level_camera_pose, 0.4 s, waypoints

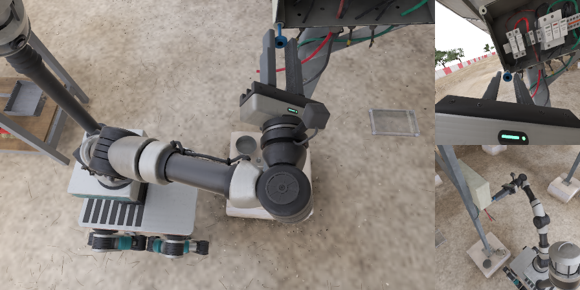R 91 380 367, 6 0 100, 90 44 -5, 35. Camera 1498, -5 91 41, 100 5 0
R523595342506500600590544495035

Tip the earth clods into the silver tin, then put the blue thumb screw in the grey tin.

R523595342506500600594465494011
